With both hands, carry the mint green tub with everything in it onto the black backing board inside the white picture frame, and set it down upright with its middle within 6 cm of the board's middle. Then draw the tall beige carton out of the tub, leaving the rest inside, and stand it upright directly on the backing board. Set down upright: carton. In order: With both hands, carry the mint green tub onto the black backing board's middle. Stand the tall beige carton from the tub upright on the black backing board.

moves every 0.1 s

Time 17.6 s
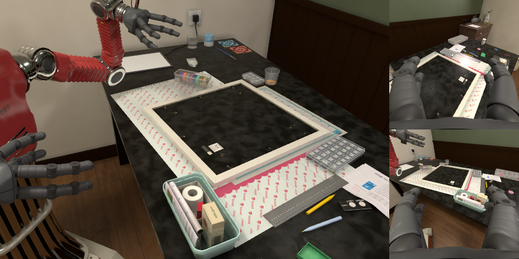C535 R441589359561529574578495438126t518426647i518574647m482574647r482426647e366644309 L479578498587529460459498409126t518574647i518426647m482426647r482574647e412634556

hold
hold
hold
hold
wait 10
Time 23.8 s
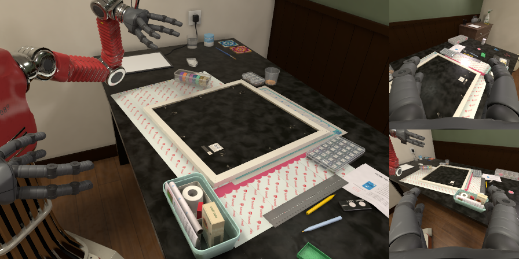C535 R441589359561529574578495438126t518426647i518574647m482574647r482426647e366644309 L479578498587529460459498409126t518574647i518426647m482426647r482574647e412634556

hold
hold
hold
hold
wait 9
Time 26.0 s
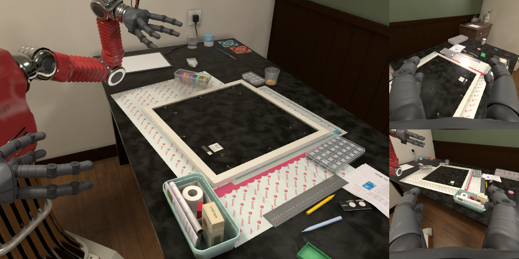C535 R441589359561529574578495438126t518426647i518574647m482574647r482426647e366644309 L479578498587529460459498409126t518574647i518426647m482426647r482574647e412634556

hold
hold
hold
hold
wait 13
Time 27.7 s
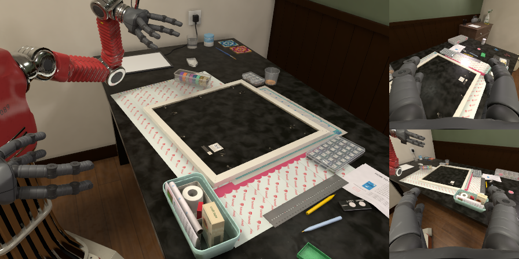C535 R441589359561529574578495438126t518426647i518574647m482574647r482426647e366644309 L479578498587529460459498409126t518574647i518426647m482426647r482574647e412634556

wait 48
Lt500501500i500499500m500499500r500501500
Lt500507497i500493497m500493497r500507497
Lt500516490i500483491m500483491r500517491
Lt500522484i500477485m500477485r500523485
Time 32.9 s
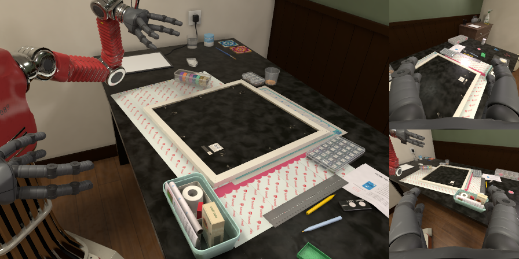C535 R441589359561529574578495438126t518426647i518574647m482574647r482426647e366644309 L479578498587529460459498409126t518582643i518418643m482418643r482582643e412634556

Lt500520484i500479485m500479485r500521485
hold
Lt500504496
hold
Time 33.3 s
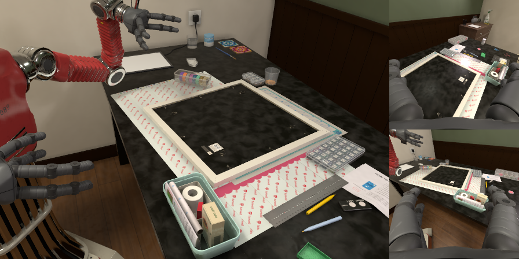C535 R441589359561529574578495438126t518426647i518574647m482574647r482426647e366644309 L478578498587529460459498409126t518601627i518398629m482398629r482602629e412634556

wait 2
Rt500494497i500506497m500506497r500494497
Rt500485491i500516492m500516492r500484492
Rt500478485i500523486m500523486r500477486
Rt500479484i500522485m500522485r500478485
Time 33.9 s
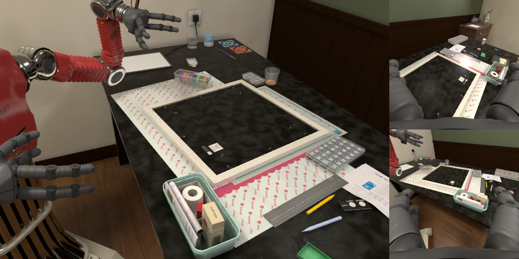C535 R441589359561529574578495438126t518411638i518588640m482588640r482412640e366644309 L479578498587529460459498409126t518601627i518398629m482398629r482602629e412634556

hold
Rt500495495
hold
hold
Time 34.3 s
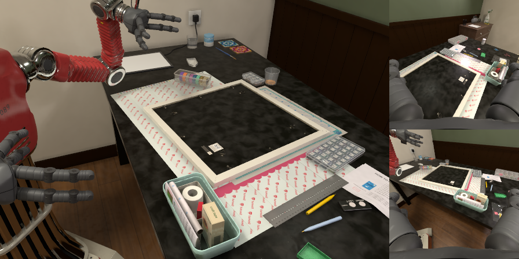C535 R441589359561529574578495438126t518399627i518602629m482602629r482398629e366644309 L479578498587529460459498409126t518601627i518398629m482398629r482602629e412634556

R501499500i500501499m500501499r500499499 L503500496496499501500
R502501500500499500500 L506501491491498503500i500501500m500501500r500499500
R504504499500498500500 L510504485485497504500
R505505498500498500500 L513507481481496506500
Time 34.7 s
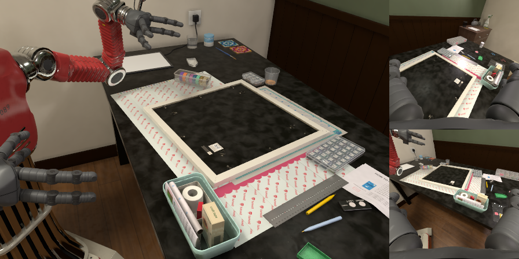C535 R442590359560529575579495439126t518399627i518602629m482602629r482398629e367644310 L481578496587528460461489409126t518601627i518400630m482400630r482600630e413634555

R507507498501498500500t500503502i500496504m500496504r500504504 L517510476476494510500t500499501i500499499m500499499r500501499
R509508498501497500500t500501501i500498501m500498501r500502501 L518512473474494512500t500498501i500499499m500499499r500501499
R510509497500497500500t500502501i500497502m500497502r500503502 L518515471473495514500
R510509497500497500500t500504502i500494504m500494504r500506504 L517517470473495516500i500499500m500499500r500501500
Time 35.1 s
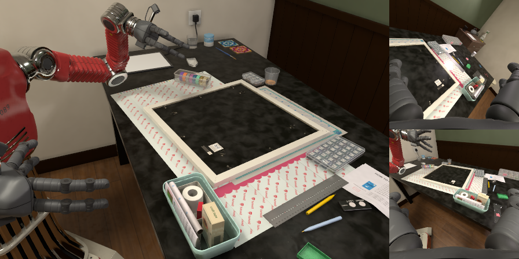C535 R446594358557528577581496442126t518401628i518599631m482599631r482401631e367646311 L489585483586527457476447419126t518599628i518401631m482401631r482599631e416633553

R511511497501496500500t500500499i500500499m500500499r500500499 L516519468473495519500t500499501
R512511497501496500500t500500501i500500499m500500499r500500499 L514520467475496521500i500501500m500501500r500499500
R512512497500496500500t500499500i500502498m500502498r500498498 L512522466476496523500t500497503i500505504m500505504r500495504e520498487
R512512496500496500500t500501502i500501500m500501500r500499500 L509522466479497524500t500499501i500499499m500499499r500501499e523502481
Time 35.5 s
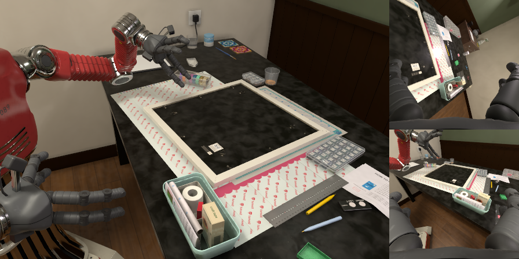C535 R451599356552527581585496447126t518402629i518596632m482596632r482404632e369647314 L496594468579536451503417444126t518598630i518402632m482402632r482598632e424631549

R515515495501495501500 L506522465481497525500t500499501i500501501m500501501r500499501
R519519494501494501500t500503502i500497501m500497501r500503501 L504522465483497526500t500499501i500500499m500500499r500500499
R528528492501492500500t500503502i500498501m500498501r500502501 L502521467486497525500t500498501i500501500m500501500r500499500
R536537490501489500500i500501499m500501499r500499499 L500519470490497524500t500499501i500499499m500499499r500501499
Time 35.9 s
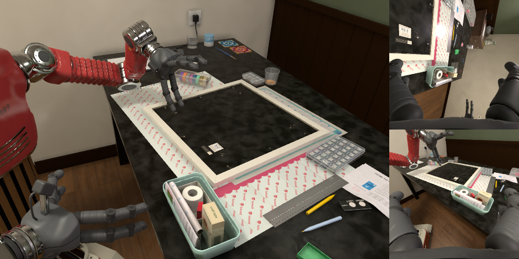C535 R460609354543526586590498456126t518404631i518595633m482595633r482405633e374647317 L497605453565550444538414467126t518596631i518403632m482403632r482597632e434633538

R536540490501489501500t500503503i500498501m500498501r500502501 L499518472493496523500i500501500m500501500r500499500
R533538491501492501500t500503502i500494504m500494504r500506504 L498517473495495523500t500497502i500505503m500505503r500495503
R529535491501493501500t500501501i500498501m500498501r500502501 L497518471497494524500t500498501i500502501m500502501r500498501
R520526494500496500500t500501501i500499501m500499501r500501501 L498521469499491526500t500497502i500503502m500503502r500497502
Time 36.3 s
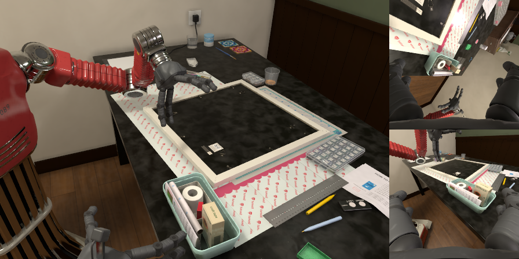C535 R473624350531525592595500468126t518407634i518593635m482593635r482407635e385640322 L497613442551564443565428477126t518594633i518406634m482406634r482594633e444634525

R513517497500498500500t500505503i500494504m500494504r500506504 L498523467501488528500t500499501i500501501m500501501r500499501
R508511497t500501501i500499500m500499500r500501500 L497524465505486528500i500504502m500504502r500496502e524486461
R507508498499499500500t500502501i500498501m500498501r500502501 L499523466508484526500t500497502i500508505m500508505r500492505e523474470
R506508499t500499500i500501499m500501499r500499499 L500522466510481524500t500501500i500500499m500500499r500500499e522468469
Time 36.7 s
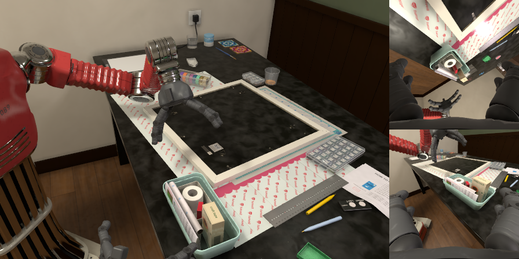C535 R479633348527524593596500472126t518410636i518590636m482590636r482410636e389637323 L496626426527586457594466492126t518592634i518410636m482410636r482590636e454628509

R505507498500499500500 L501520466511479521500t500496502i500505502m500505502r500495502e520467465
R504507498 L502519465513478519500t500500501i500497499m500497499r500503499e518465459
R504506499 L503517466514478517500t500499501i500498499m500498499r500502499e514465455
R504505499500499500500 L502513470513480512500t500498501i500502501m500502501r500498501e509468458
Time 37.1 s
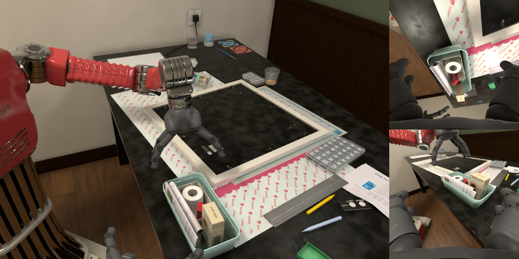C535 R481636347526524594596500473126t518409636i518591636m482591636r482409636e391634324 L496635412510598480598494520126t518591636i518410636m482410636r482590636e462613491

R503503500 L502510474511483509500t500499500i500500499m500500499r500500499e505472462
R502502500 L502506481508488506500t500501500e502481470
R501501500 L501503488505493503500i500498499m500498499r500502499e500489480
R500499500 L500501494502496501500
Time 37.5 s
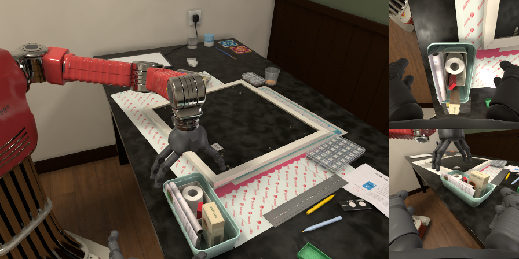C535 R482638347525524594597500474126t518409636i518591636m482591636r482409636e393632325 L497639403502600495592500538126t518591636i518410635m482410635r482590636e463604478

hold
hold
L499498501
hold
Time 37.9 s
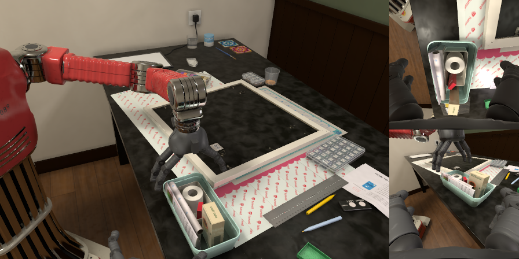C535 R483638347525524594597500474126t518409636i518591636m482591636r482409636e393632325 L497639403502600495592500540126t518591636i518410636m482410636r482590636e463604477

hold
R498497500 L499497501
L498497501
hold
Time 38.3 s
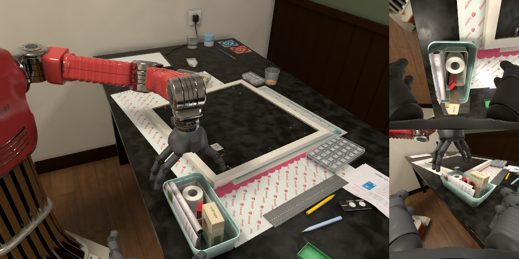C535 R482638347525524594597500474126t518409636i518591636m482591636r482409636e393632325 L497639403502600495592500540126t518591636i518410636m482410636r482590636e463604477

R499498501
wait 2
L499497500
R499497501
Re501506499 Le502502500
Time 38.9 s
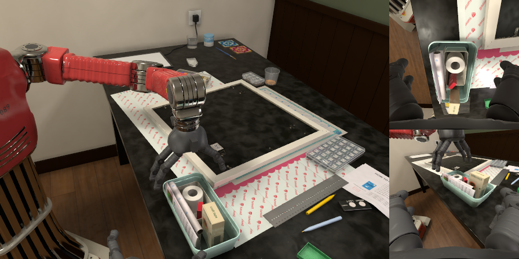C535 R482637347525524594597500474126t518409636i518591636m482591636r482409636e393632325 L497638403502600495592500540126t518591636i518410636m482410636r482590636e463604477

Re501510498 Le503505500
Re501512497 L500498501e504507499
R500496500e502513496 Le504506499
Re502516496 Le505508499
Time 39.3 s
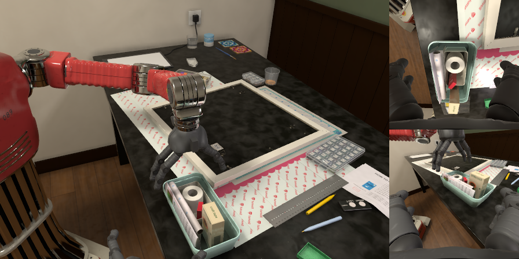C535 R482637347525524594597500474126t518409636i518591636m482591636r482409636e393637324 L497638403502600495592500539126t518591636i518410636m482410636r482590636e464606477

Re503517496 L499498500e505510498
R499497500e503519496 L499497500e505511497
Re504519495 Le506511497
Re505519495 Le506511497
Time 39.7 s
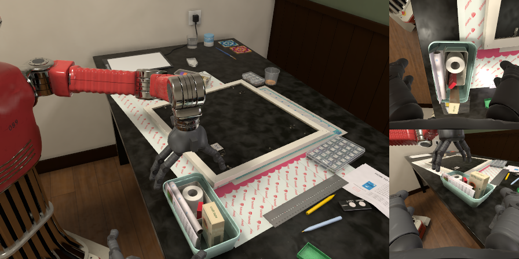C535 R482637347525524594597500474126t518409636i518591636m482591636r482409636e394645322 L497638403502600495592500540126t518591636i518410636m482410636r482590636e467611476

Re505519495 Le506511497
Re506519495 Le506512496
Re506519495 Le506511497
Re506518495 Le506507499
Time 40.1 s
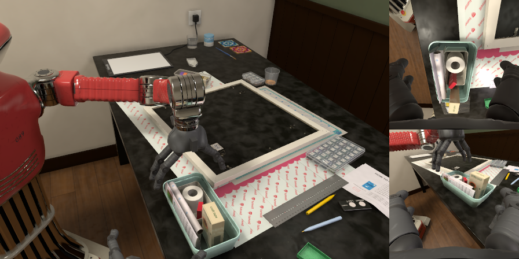C535 R482637347525524594597500474126t518409636i518591636m482591636r482409636e396654320 L497638403502600495592500539126t518591636i518410636m482410636r482590636e469615475

Re507517495 Le506503501
Re507517495 Le506502501
Re507517495 Le505503500
Re508517495 L499499500e505504500
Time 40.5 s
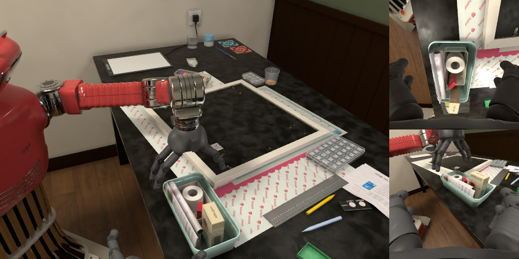C535 R482637347525524594597500474126t518409636i518591636m482591636r482409636e399661317 L497638403502600495592500540126t518591636i518410636m482410636r482590636e472617475

R499499501e508516495 L499499500e505504500
Re507513496 Le504503500
R499499500e505509498 Le502502500
Re504507498 L499499501e502502500
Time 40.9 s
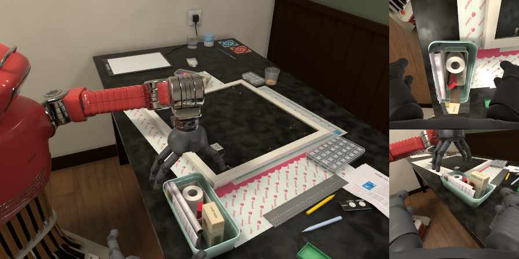C535 R482637347525524594597500474126t518409636i518591636m482591636r482409636e402667315 L497638403502600495592500540126t518591636i518410636m482410636r482590636e473618475

hold
Re502504499 L500501500e501502500
hold
hold
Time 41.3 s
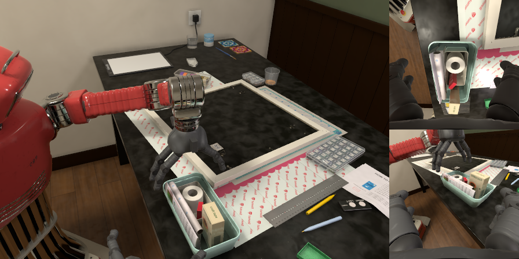C535 R482637347525524594597500474126t518409636i518591636m482591636r482409636e403668315 L497639403502600495592500539126t518591636i518410636m482410636r482590636e474618475

hold
hold
hold
hold
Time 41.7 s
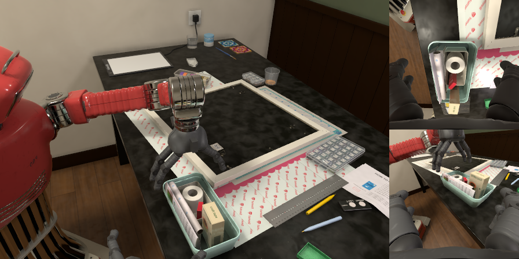C535 R482637347525524594597500474126t518409636i518591636m482591636r482409636e403668315 L497639403502600495592500540126t518591636i518410636m482410636r482590636e474618475

hold
hold
hold
hold
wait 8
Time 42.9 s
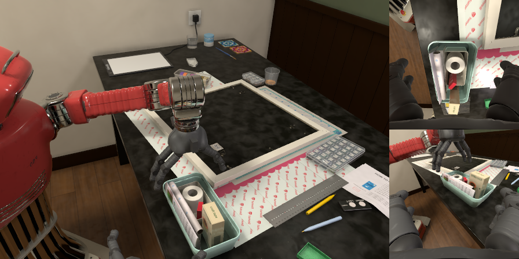C535 R482637347525524594597500474126t518409636i518591636m482591636r482409636e403668315 L497639403502600495592500540126t518591636i518410636m482410636r482590636e474618475

hold
hold
hold
hold
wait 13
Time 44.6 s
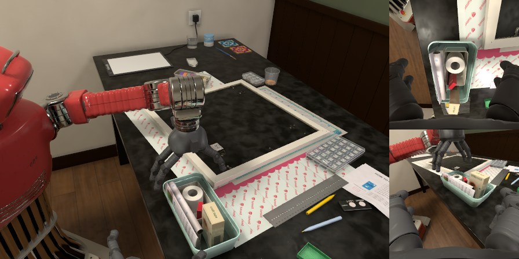C535 R482638347525524594597500474126t518409636i518591636m482591636r482409636e403668315 L497639403502600495592500540126t518591636i518410636m482410636r482590636e474618475

hold
hold
hold
hold
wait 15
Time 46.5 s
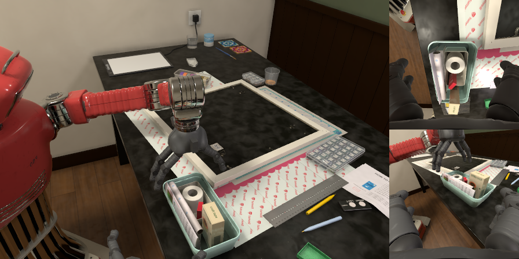C535 R482638347525524594597500474126t518409636i518591636m482591636r482409636e403668315 L497639403502600495592500540126t518591636i518410636m482410636r482590636e474618475

hold
hold
hold
hold
hold
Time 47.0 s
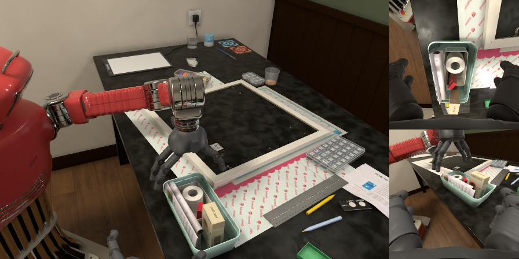C535 R482638347525524594597500474126t518409636i518591636m482591636r482409636e403668315 L497639403502600495592500540126t518591636i518410636m482410636r482590636e474618475

hold
hold
hold
hold
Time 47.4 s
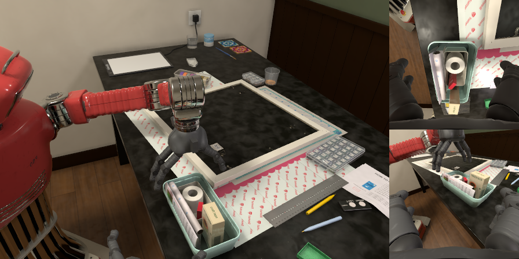C535 R482638347525524594597500474126t518409636i518591636m482591636r482409636e403668315 L497639403502600495592500540126t518591636i518410636m482410636r482590636e474618475

hold
hold
hold
hold
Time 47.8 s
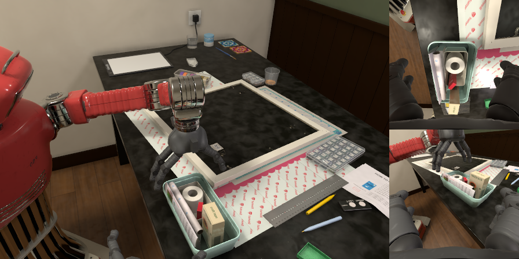C535 R482638347525524594597500474126t518409636i518591636m482591636r482409636e403668315 L497639403502600495592500540126t518591636i518410636m482410636r482590636e474618475

hold
hold
hold
hold
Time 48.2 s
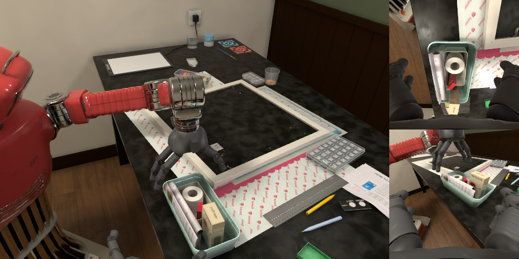C535 R482638347525524594597500474126t518409636i518591636m482591636r482409636e403668315 L497639403502600495592500540126t518591636i518410636m482410636r482590636e474618475

hold
hold
hold
hold
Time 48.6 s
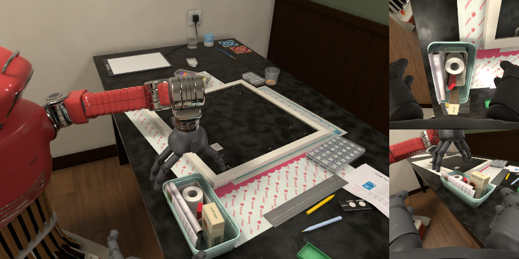C535 R482638347525524594597500474126t518409636i518591636m482591636r482409636e403668315 L497639403502600495592500540126t518591636i518410636m482410636r482590636e474618475

hold
hold
hold
hold
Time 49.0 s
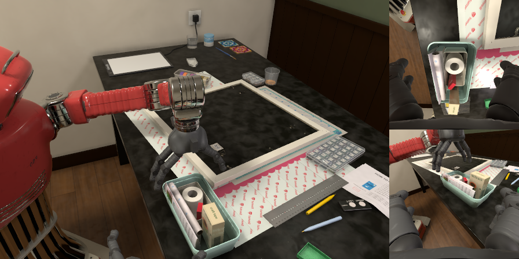C535 R482638347525524594597500474126t518409636i518591636m482591636r482409636e403668315 L497639403502600495592500540126t518591636i518410636m482410636r482590636e474618475

hold
hold
hold
hold
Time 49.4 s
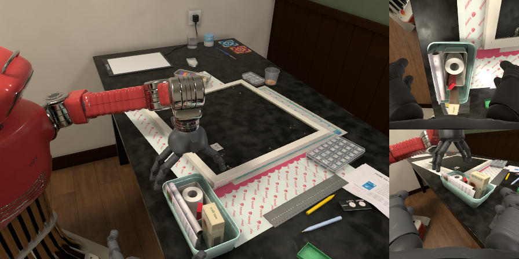C535 R482638347525524594597500474126t518409636i518591636m482591636r482409636e403668315 L497639403502600495592500540126t518591636i518410636m482410636r482590636e474618475

hold
hold
hold
hold
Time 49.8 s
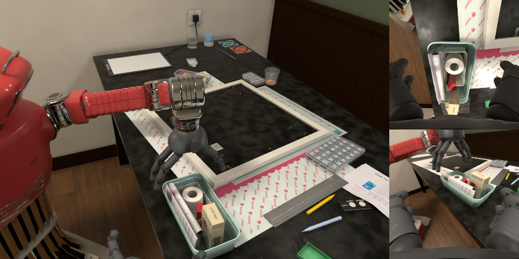C535 R482638347525524594597500474126t518409636i518591636m482591636r482409636e403668315 L497639403502600495592500540126t518591636i518410636m482410636r482590636e474618475

L498506500t500498502i500502502m500502502r500498502e500500505
L497514500t500494503i500505503m500505503r500495503e500500510
L497520500500499500500t500497502i500500501m500500501r500500501e500500512
L498522499t500495503i500502502m500502502r500498502e500501510
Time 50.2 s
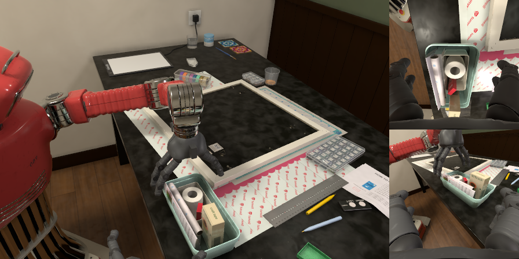C535 R482638347525524594597500474126t518409636i518591636m482591636r482409636e403668315 L496645403502600495592500540126t518587638i518412638m482412638r482588638e474618478

L499522499t500496503i500504503m500504503r500496503e500501509
L499519500t500496503i500507505m500507505r500493505e500501508
L499516500t500496503i500506504m500506504r500494504e500502507
L499512500t500496502i500506503m500506503r500494503
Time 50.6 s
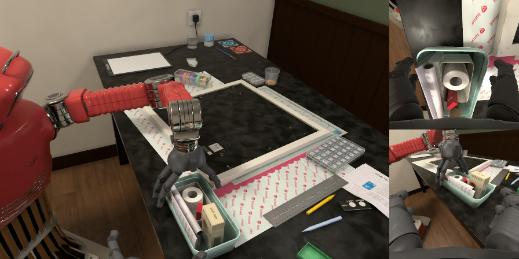C535 R482638347525524594597500474126t518409636i518591636m482591636r482409636e403668315 L496653402502600495592500540126t518583642i518416641m482416641r482584641e474618481

L499506500t500496502i500506503m500506503r500494503
L500501500
hold
Lt500498501i500503502m500503502r500497502
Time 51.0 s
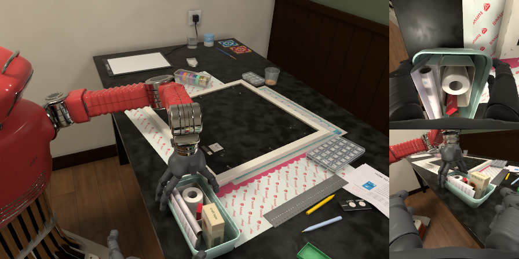C535 R482637347525524594597500474126t518409636i518591636m482591636r482409636e403668315 L496656402502600495592500540126t518578644i518423644m482423644r482577644e474619481

Li500503502m500503502r500497502
Lt500498502i500504502m500503502r500497502
Lt500497502i500498499m500504501r500496501
Lt500495502m500505501r500495501
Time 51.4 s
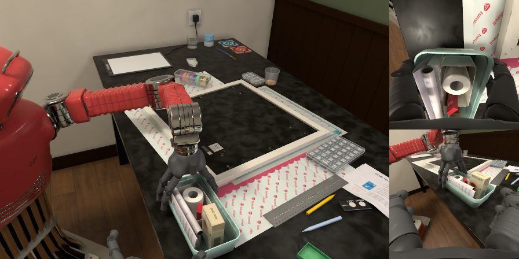C535 R482638347525524594597500474126t518409636i518591636m482591636r482409636e403668315 L496656402502600495592500540126t518576646i518425646m482426646r482574646e474619481

Lt500495501m500499500r500495500
Lr500495500
Lt500502500r500496500
Lr500495500
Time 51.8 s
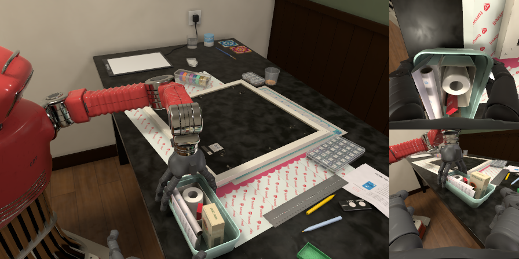C535 R482638347525524594597500474126t518409636i518591636m482591636r482409636e403668315 L496656402502600495592500540126t518572647i518422644m482424646r482567647e474619481

Lr500495500
Lt500488503i500516505m500519505r500485503
Lt500474505i500535508m500538507r500467503
Lt500464503i500551505m500554504r500452498
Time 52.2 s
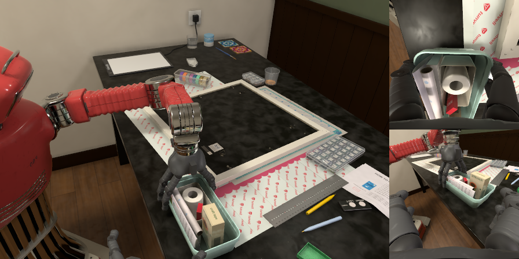C535 R482637347525524594597500474126t518409636i518591636m482591636r482409636e403668315 L496656402502600495592500540121t518567648i518430647m482430647r482561647e474619481

Lt500467501i500548504m500551502r500452497
Lt500469501i500547504m500550501r500453496
Lt500470500i500547503m500549500r500452495
Lt500469500i500548502m500549499
